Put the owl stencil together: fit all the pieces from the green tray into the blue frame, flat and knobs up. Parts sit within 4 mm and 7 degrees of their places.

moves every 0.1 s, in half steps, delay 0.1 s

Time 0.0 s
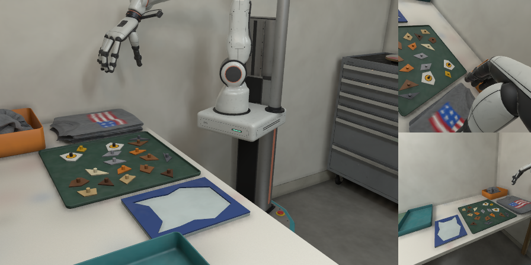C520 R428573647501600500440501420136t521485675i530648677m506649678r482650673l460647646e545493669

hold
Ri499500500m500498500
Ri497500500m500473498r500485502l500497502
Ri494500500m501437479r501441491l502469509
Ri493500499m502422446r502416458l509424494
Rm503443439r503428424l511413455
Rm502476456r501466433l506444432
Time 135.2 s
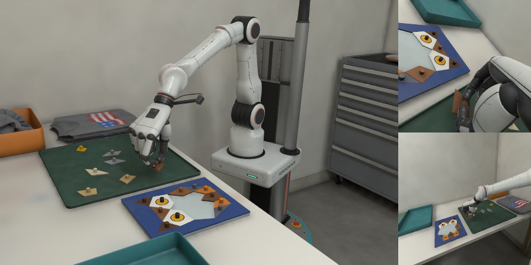C520 R470630526499600497449497414000t525552654i526581657m509563591r485559581l469559574e548534633

R525500457500526502500
R523500456500526502500
R528498453500528502500
R533498448500532502500
R538498445500536502500
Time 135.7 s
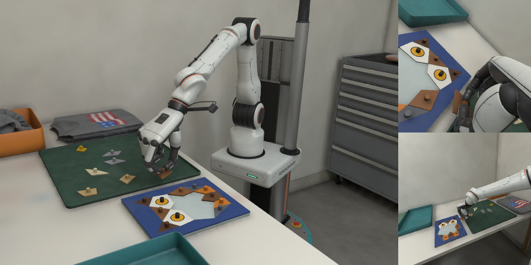C520 R476630514497600498428496430000t525552654i526581657m509563591r485559581l469559574e548535627

R539500442500538502500
R552502428500546500500
R569506412500556500500
R575510413502556500500
R573514421502554500500
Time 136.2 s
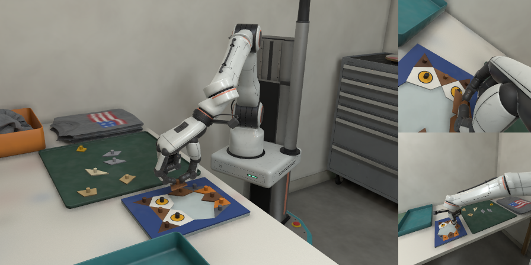C520 R489630494495600498406495467000t525552654i526581657m509563591r485559581l469559574e548541608

R566516432502548500500
R559518444502538500500
R546516464500528498500
R527512482500516498500
R512508493500506498500
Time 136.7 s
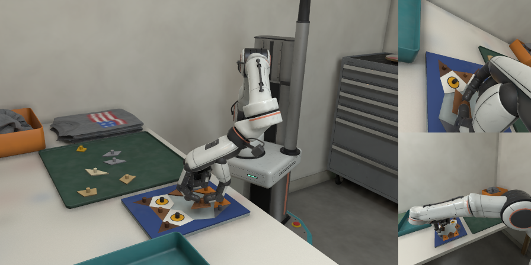C520 R506634477493600501401493508000t525552654i526581657m509563591r485559581l469559574e552558581

hold
R500498502500500498500
hold
Rt500503500i501496498
hold
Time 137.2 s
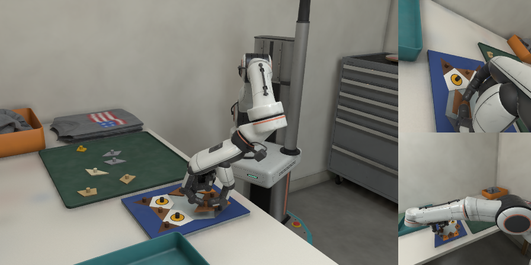C520 R508635475494600501401494511000t525552654i526581657m509563591r485559581l469559574e553561579

hold
R499498504
hold
R499498504
hold
hold
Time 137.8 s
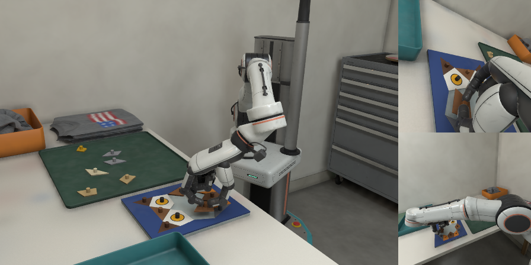C520 R507635476494600501401494511000t524551655i526580656m509563591r485559581l469559574e553561579

R498504501
R498512501
R498516501
R498514501500498500500
R500512502
R501508502
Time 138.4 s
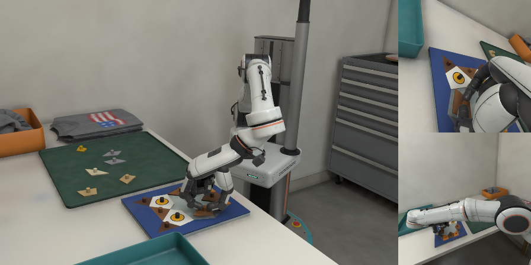C520 R507639475494600502401494510000t524551655i526580656m509563591r485559581l469559574e552561578

R502504499
R503500497
R503498497
R503498497
hold
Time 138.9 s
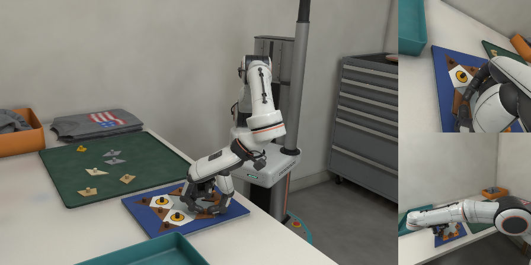C520 R507640474494600502401494510000t524551655i526580657m509563591r485559581l469559574e552562577

R500500502
hold
hold
R501498502500502500500
R501498502500504500500
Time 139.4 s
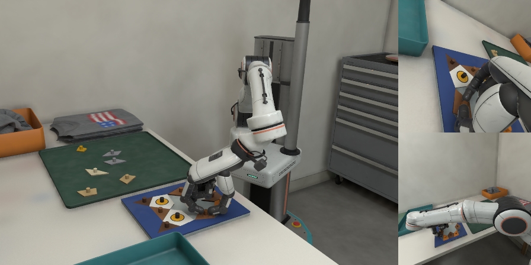C520 R508641474494600502401494510000t524551655i526580656m509563591r485559581l469559574e553563577

hold
Ri500497499
Rt500501500i500499500
R500496502t500499500i500501500
Rt500498500i500501500
Rt500498500i500502500
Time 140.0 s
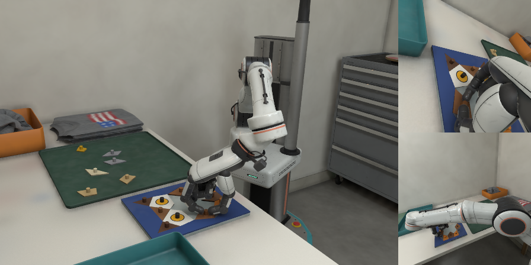C520 R508640474494600502401494512000t524551655i526582657m509563591r485559581l469559574e553563576

Rt500497500i500502500
R500494502t500496500i500504500
R500488502t500498500m500499504r500499503l500499502
R500482502m500499508r500498506l500500504
R495472505m500500509r500499505l500499505
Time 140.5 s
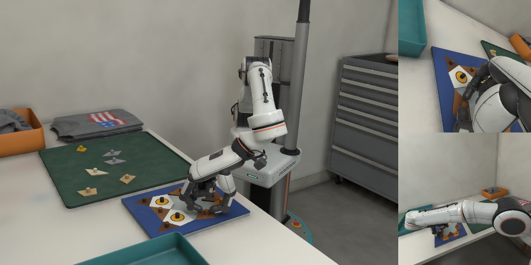C520 R508639474494600502401494512006t524547655i526586657m509562593r486559583l469558575e553563577

R487466509500496500500m500500509l500500505
R469464519500490500500i499500499r500500503l502497505
R447468530500482500500l501498505
R425476546498474500500m499500502r500500503l501498504
R408486558498468500500r500500503
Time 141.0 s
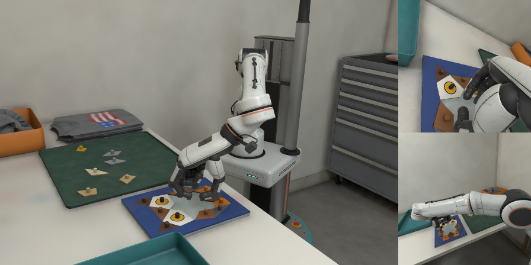C520 R499631479494600502400494501006t524547655i525586656m509562604r486558590l470556583e550557583

R399492570498464500500r500500503
R397496576498462500500r500500503
R400496583498460500500r500500502
R405496584498460500500
R409500587498462501500
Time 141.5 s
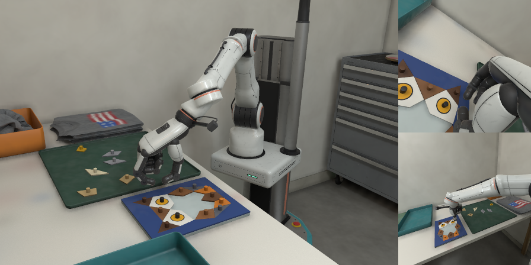C520 R472630498496600500406496465006t524547655i525586656m509562605r486558593l469555585e543543605

R410506589498462501500
R424510582498466501500
R437512573498472501500i501500500
R447514565498476501500
R455518559498478501500
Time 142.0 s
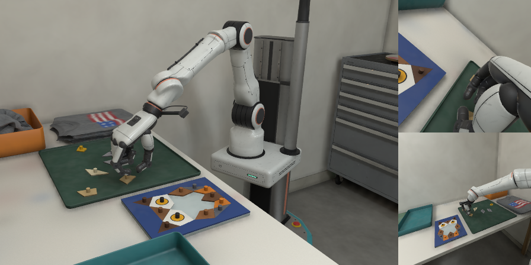C520 R451634519496600498423496437006t524547655i526586656m509562605r486557594l469555585e539538621

R466518545500484500500i499500500
R481514526500492500500
R493508513
R499502506500500500500
hold
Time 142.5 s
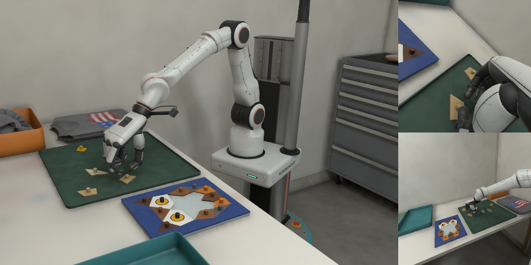C520 R445638528496600497430495429006t524547655i525587656m508562605r486557594l469555585e537538624

hold
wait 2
R502498500
R504498501
hold
hold
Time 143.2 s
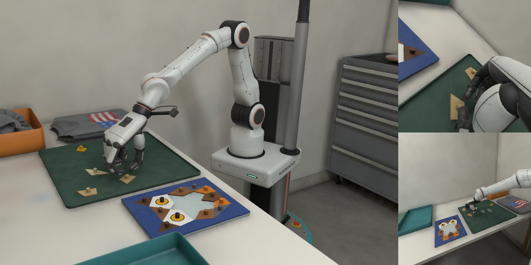C520 R446637528497600497430495429006t524547655i525587656m508562605r486557594l469555585e537538624

hold
R500506502i501500500
R500514502
R501518502
R501516502t500503499i499497500
R500510502t500505499i499495500
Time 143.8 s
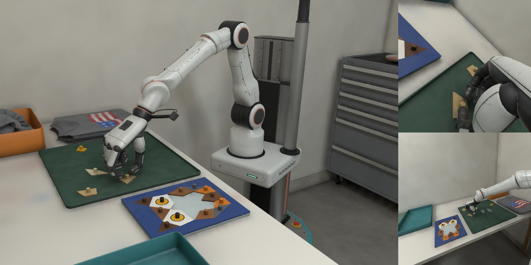C520 R446641528497600497430496429006t524547655i526587656m508562605r486557594l469555585e536538623

R500506500
Rt500504500i500495500
Ri501495500
R501498502t500498500i500499499
Rt501500499i501498498m500500499r500500498l501501498
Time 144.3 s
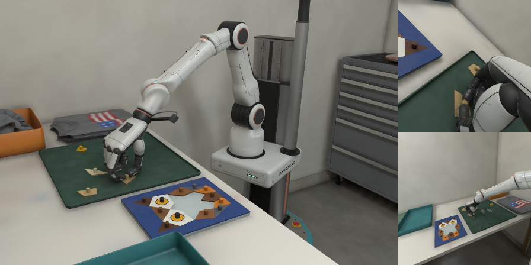C520 R445642528497600497430495429000t524552655i526582658m509561605r486557594l469555585e536538623

R501500502t501502498i500497497m500500495r500500496l501501496
R500500502t501504499r500500496
Ri500497499m500500495r500500496l501501496
Rm500500496r500500496l501501497
Rm500500496r500501496l501501497
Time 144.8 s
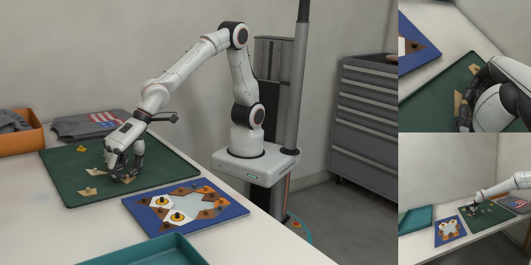C520 R445643528497600497430495429000t525552654i526581656m509562599r486558589l470557580e535538623

Rm500500496r500501496l500501497
Rm500500496r500501496l500501497
R502490500
R502480500t500503499m500501497r500501497l500501498
R504466499500502500500
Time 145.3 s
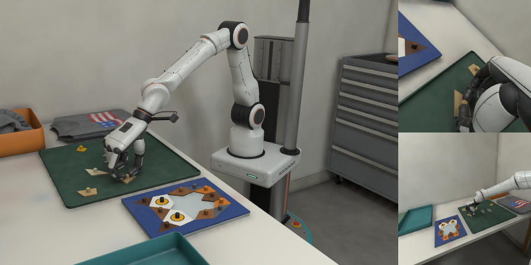C520 R445641528497600497430495429000t525552654i526581656m509562593r486558583l470558575e536538623

R509458496500506500500
R519458488500516500500
R529466480500526500500
R537474474502532500500
R542484471502534500500
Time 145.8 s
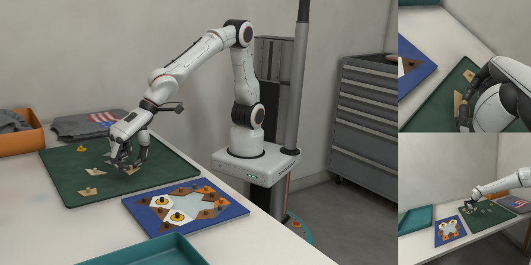C520 R450632524496600497420495440000t524552654i526581656m509563592r486559582l469559574e540537624

R544494472502536500500
R551498469502542500500
R566498458502556500500
R577498453502564500500
R583500454502568500500
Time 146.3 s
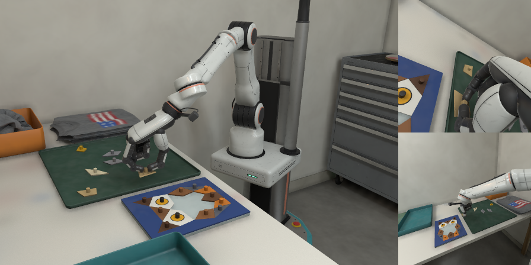C520 R465630514495600499402495481000t524552654i526581656m509563592r486559582l469559574e543538618

R582502458502566499500
R582506460502566499500
R583510465504566499500
R584514469505564497500
R581518472503560497500
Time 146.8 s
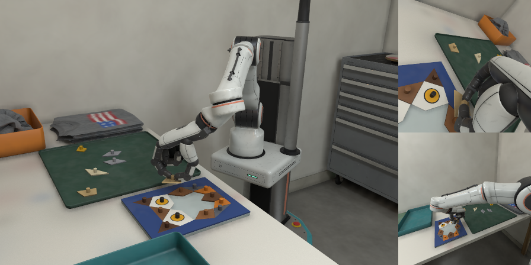C520 R487631503494600502410493544000t524552654i526581656m509563592r486559582l469559574e545549594

R567520479503550497500
R546520487503536497500
R526516494501522496500
R513510499501510496500
R506504501
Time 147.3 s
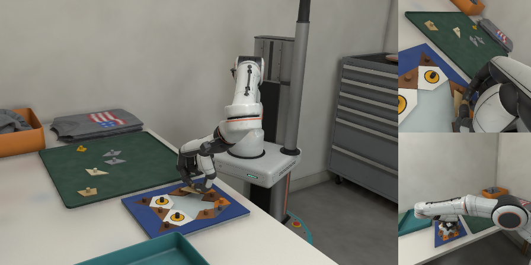C520 R500635499495600504432494573000t524552654i526581656m509563592r486559582l469559574e547563577

R501502502500500498500
hold
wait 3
R499496504
hold
hold
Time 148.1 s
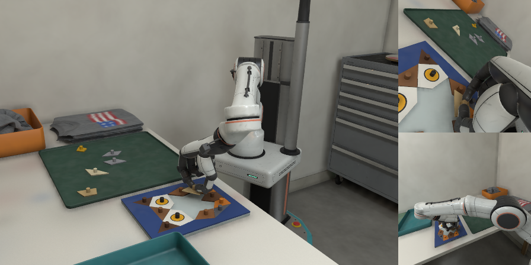C520 R501635499496600505432494573000t524552654i526581656m509563592r486559582l469559574e547564577

hold
R500506502
R500514502500502500500
R500518502
R500516502
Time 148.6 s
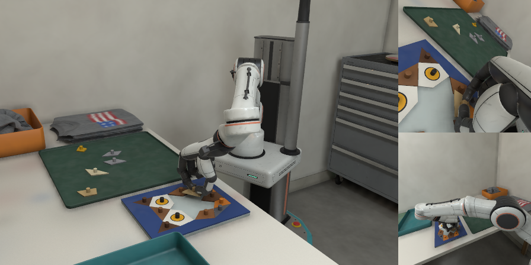C520 R501638499496600505433494574000t524552654i526581656m509563592r486559582l469559574e546565576

R500512502
R501508504
R501504506
R502500509
R504498509
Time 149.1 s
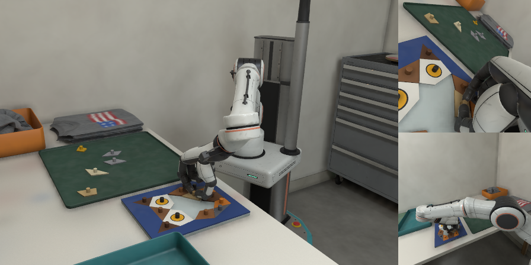C520 R501641499496600505433494574000t524552654i526581656m509563592r486559582l469559574e546565576

R502498507
R501500504
R499500504
hold
hold
Rt500502499i500499500
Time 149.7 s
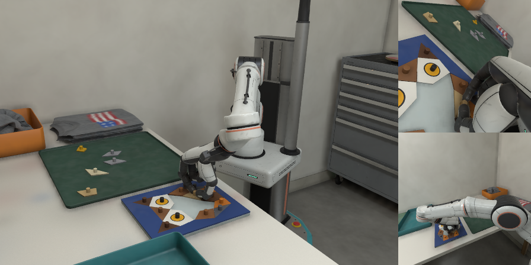C520 R501641500496600505433494574000t524552654i526581656m509563592r486559582l469559574e547564577

R500496502t500501500i500501500
Rt500499500
Rt500498500i500502500
Rt500497500i500502500
R500494502t500497500i499503500
R500488502
